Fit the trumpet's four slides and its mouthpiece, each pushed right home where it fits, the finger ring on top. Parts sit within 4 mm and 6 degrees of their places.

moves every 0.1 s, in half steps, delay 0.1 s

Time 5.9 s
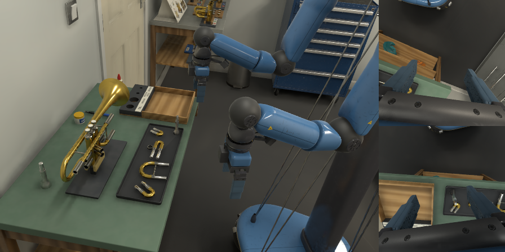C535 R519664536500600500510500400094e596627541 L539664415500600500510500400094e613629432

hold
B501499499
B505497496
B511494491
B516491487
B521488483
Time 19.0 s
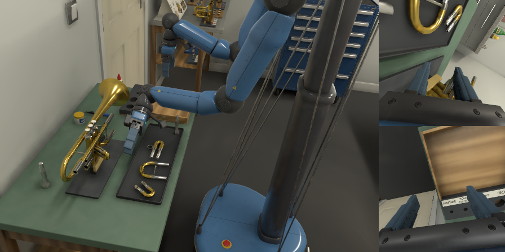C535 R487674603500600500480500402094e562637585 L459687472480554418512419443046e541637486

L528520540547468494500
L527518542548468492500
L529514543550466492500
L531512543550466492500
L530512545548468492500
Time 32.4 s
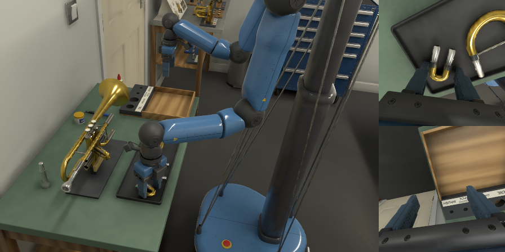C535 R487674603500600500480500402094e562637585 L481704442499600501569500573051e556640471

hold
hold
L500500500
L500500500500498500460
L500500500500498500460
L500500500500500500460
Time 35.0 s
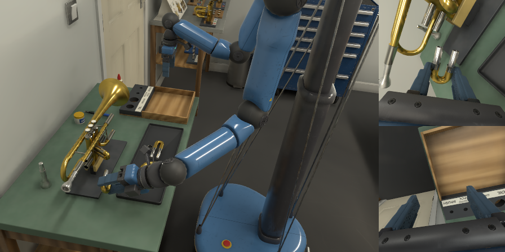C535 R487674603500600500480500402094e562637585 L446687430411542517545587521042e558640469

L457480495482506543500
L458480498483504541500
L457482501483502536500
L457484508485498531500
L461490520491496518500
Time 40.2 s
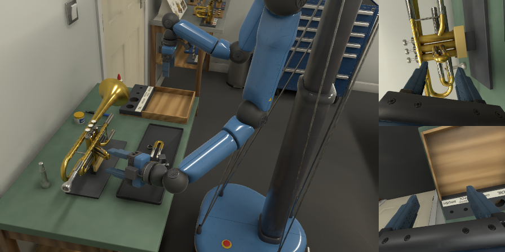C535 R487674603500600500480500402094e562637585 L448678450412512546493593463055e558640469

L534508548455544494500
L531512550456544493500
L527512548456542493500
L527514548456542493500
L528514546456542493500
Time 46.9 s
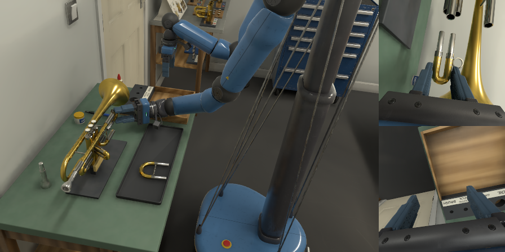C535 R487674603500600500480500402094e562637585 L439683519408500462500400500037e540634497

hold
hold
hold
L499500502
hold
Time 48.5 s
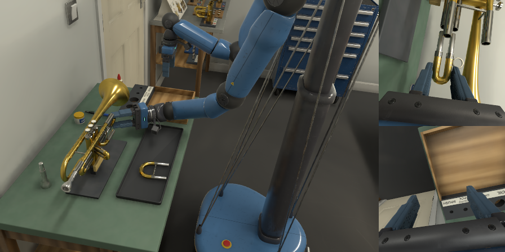C535 R487674603500600500480500402094e562637585 L438682511408500462500400500037e543636491

hold
L499498496500498500500
L497498490
L496498488
L498498487497500501500
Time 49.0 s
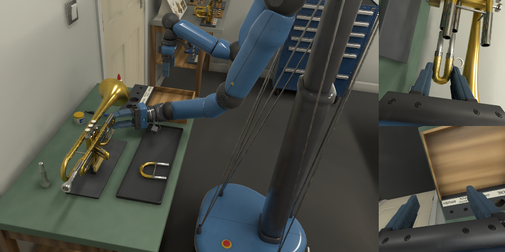C535 R487674603500600500480500402094e562637585 L438682509408500461500400500037e543636491

L499498485
L499500485500500500500
hold
L499498496
hold
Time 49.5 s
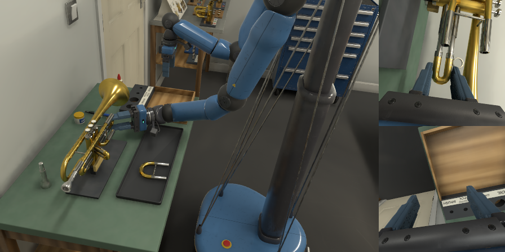C535 R487674603500600500480500402094e562637585 L437682506408500461500400501037e544637489

hold
L499500491
L497500480
L497498473
L497498473
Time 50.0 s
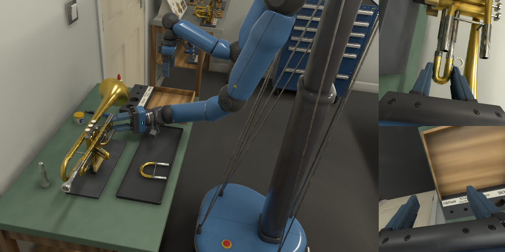C535 R487674603500600500480500402094e562637585 L437682503408500461500400501037e545637488

L496500475
L497498478
L498498482
L498500487
hold
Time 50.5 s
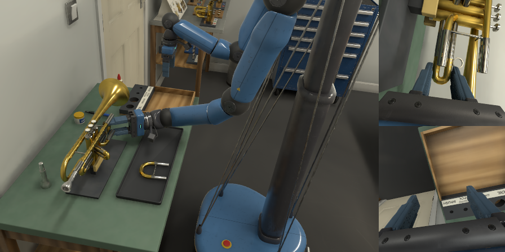C535 R487674603500600500480500402094e562637585 L436682498408500461500400501037e547638485

hold
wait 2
L500500494500498500540
L500500494500498500540
L500500494500498500540
L499500496500498500537
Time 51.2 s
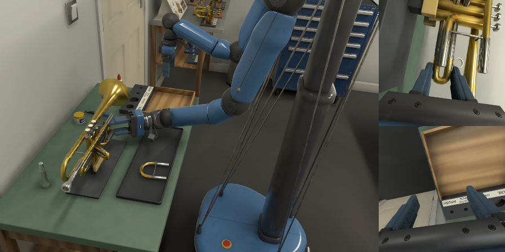C535 R487674603500600500480500402094e562637585 L436682497408500461500400501041e547638485

hold
hold
hold
hold
L516500508
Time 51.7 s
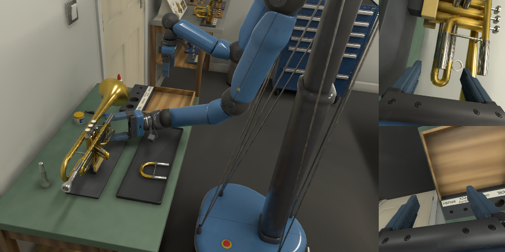C535 R487674603500600500480500402094e562637585 L436682497408500460500400501078e547638485

L545500523503498499500
L560500517513490494500
L557500495527476484500
L547504475535468474500
L539510463538466471500
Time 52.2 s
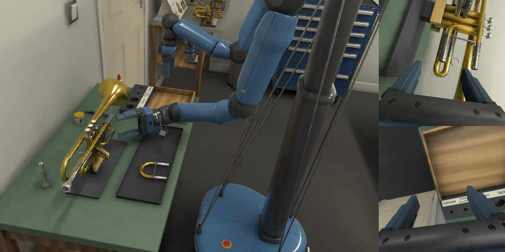C535 R487674603500600500480500402094e562637585 L447683499412509453495401490078e553639482

L535514455539466469500
L532512454539466468500
L533512457539466468500
L535512457539468468500
L537514458540470466500
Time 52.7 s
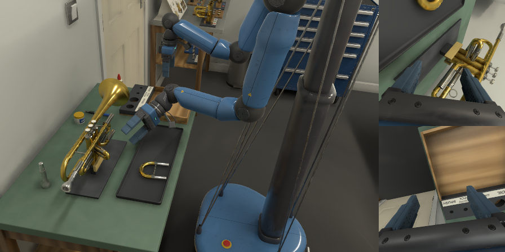C535 R487674603500600500480500402094e562637585 L457686488439552440477416450078e558640478

L537514458540470466500
L538514459540470466500
L540514461540470466500
L540514461542470466500
L541512464541472468500
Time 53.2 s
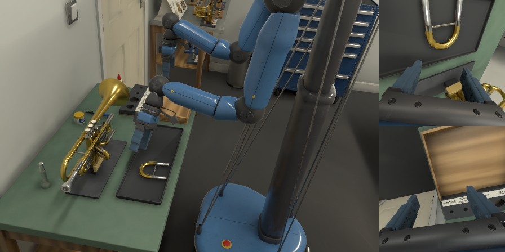C535 R487674603500600500480500402094e562637585 L468690477477587456475451416078e557640476

L539508468541474470500
L536508471540476472500
L530512477534480476500
L523520485526486482500
L513520492517490489500
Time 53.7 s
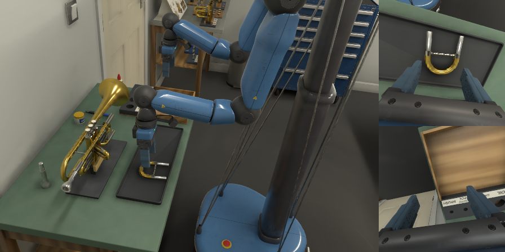C535 R487674603500600500480500402094e562637585 L478693468508599491489492401078e553640474

hold
hold
hold
L501500498500500500516
hold
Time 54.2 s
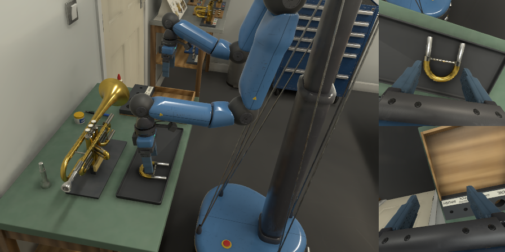C535 R487674603500600500480500402094e562637585 L479695467513599499493500400078e551640473

hold
hold
hold
hold
L502506501
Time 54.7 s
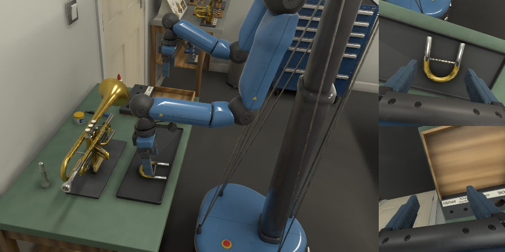C535 R487674603500600500480500402094e562637585 L479695467514599499493500400094e551640473

L502518501
L504526501
L502530501
L500530500
L500526500499500502500
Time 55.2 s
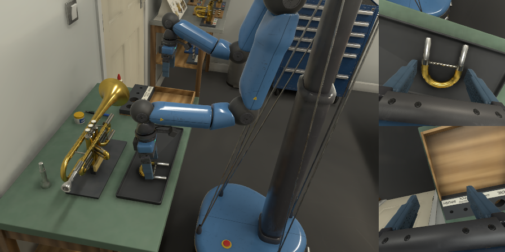C535 R487674603500600500480500402094e562637585 L480702467514599499493500400094e552640473

L501516498
hold
L500500500
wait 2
L500500500498500499460
L500500500498500499460
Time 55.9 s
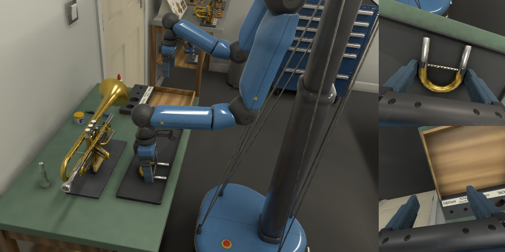C535 R487674603500600500480500402094e562637585 L480705467513599499493500400094e552640473

L500500500500500500460
hold
L500500500500500500490
L500500500500500500490
L497486503497504503490
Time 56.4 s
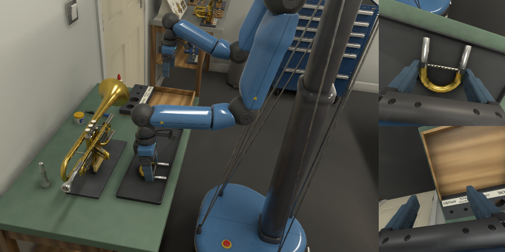C535 R487674603500600500480500402094e562637585 L480704467513599498493499400085e552640473

L491458507490508509500
L483444517481516518500
L473450528471524528500
L466460535464530534500
L462464540465532538500
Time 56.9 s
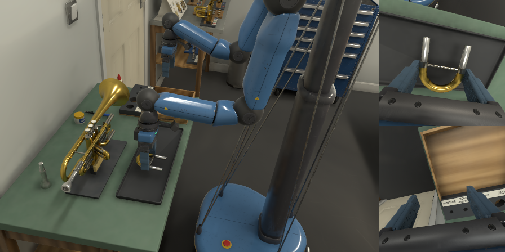C535 R487674603500600500480500402094e562637585 L476695471499599483482483403085e556640475

L465468543467534539500
L465472543467534539500
L467476543469534540500
L469480544469534540500
L470482547470534540500
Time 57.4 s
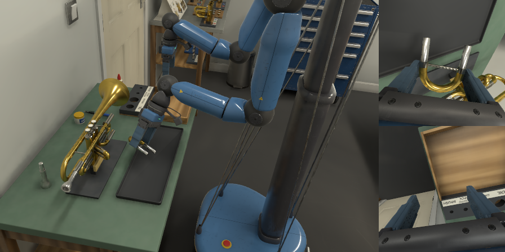C535 R487674603500600500480500402094e562637585 L466687482457580460468444424085e565640474

L472482549470536540500
L473482550471538538500
L476482549471538538500
L476482549471538538500
L476480553470538536500
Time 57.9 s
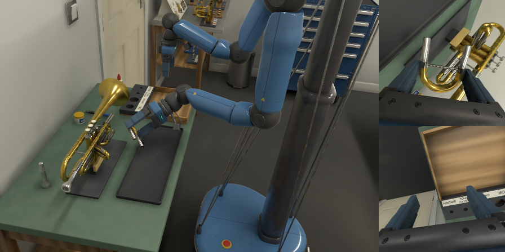C535 R487674603500600500480500402094e562637585 L458682495419545463473415455085e569640470

L480478556471540534500
L481478557471542534500
L479480552469540531500
L472482547471536528500
L464488528479528518500
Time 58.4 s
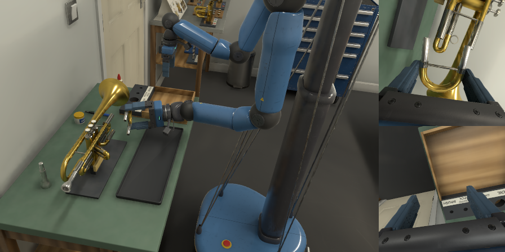C535 R487674603500600500480500402094e562637585 L452676510401508490493401489085e568640471

L458494498488514509500
L465496485495504502500
L484498490
L497498497
hold
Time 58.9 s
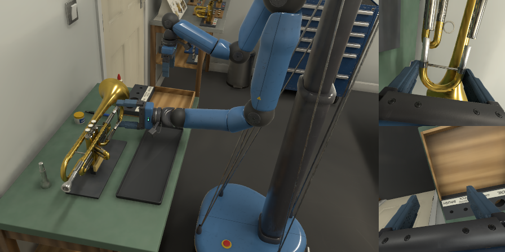C535 R487674603500600500480500402094e562637585 L443675512400500503500400501085e564640474

hold
hold
L500498494
L500498489499498502500
L500498487
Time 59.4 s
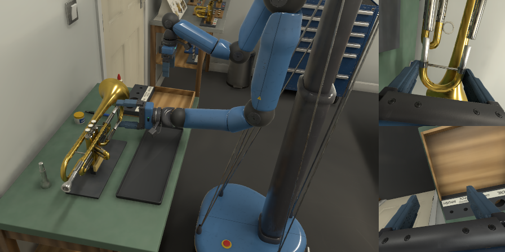C535 R487674603500600500480500402094e562637585 L443675511400500503500400500085e565640474

L500498487
L499498485
L497498484
L498500487
hold
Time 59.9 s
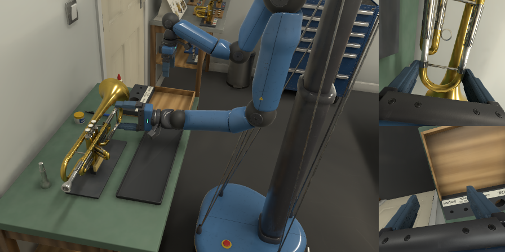C535 R487674603500600500480500402094e562637585 L443674508400499502501400500085e566640473

hold
hold
L500498489
L499498480
L498500476
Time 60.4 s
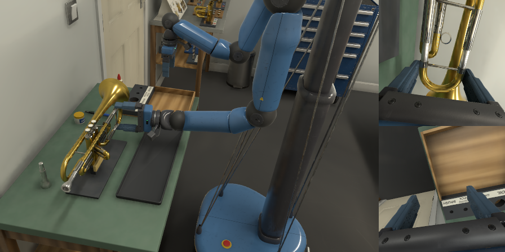C535 R487674603500600500480500402094e562637585 L443675506400499502501400501085e566640473

L498500476
L499500474
L498500476
L499500480
L500498487
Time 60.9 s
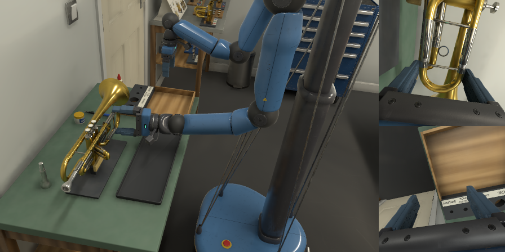C535 R487674603500600500480500402094e562637585 L442675500400499502501400501085e568640473

L501498492
hold
hold
hold
L500500494500498500510
hold
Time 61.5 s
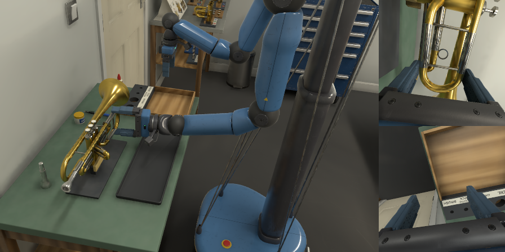C535 R487674603500600500480500402094e562637585 L441675499400499503501400500085e568640473

hold
hold
L516498502
L547494506
L568482507
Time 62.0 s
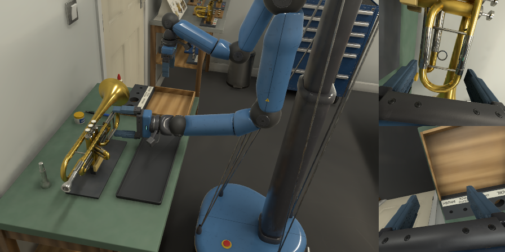C535 R487674603500600500480500402094e562637585 L444674498400499501501400500094e569640472

L571466504
L561458501
L547458500
L528470499
L511486500
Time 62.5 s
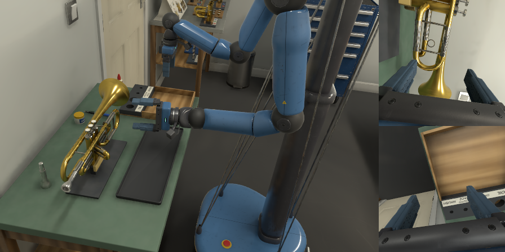C535 R487674603500600500480500402094e562637585 L460665499400500501500400500094e584638463

hold
hold
hold
hold
L500500500
hold
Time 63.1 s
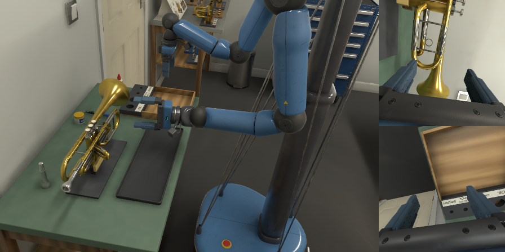C535 R487674603500600500480500402094e562637585 L461664499400499501501400500094e585637462

hold
hold
hold
hold
hold
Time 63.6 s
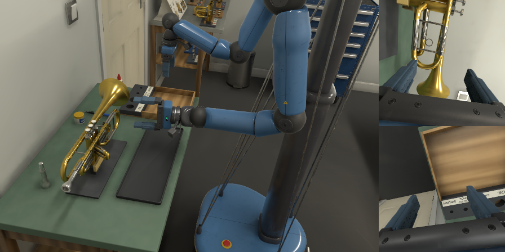C535 R487674603500600500480500402094e562637585 L461665499400499502501400500094e585637462

hold
hold
hold
hold
hold
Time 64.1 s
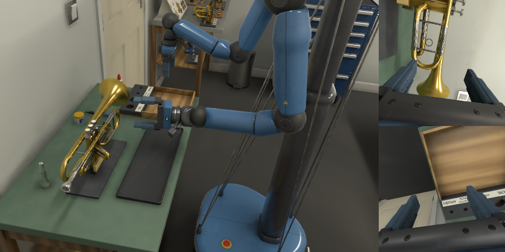C535 R487674603500600500480500402094e562637585 L461665499400499502501400500094e585637462

done
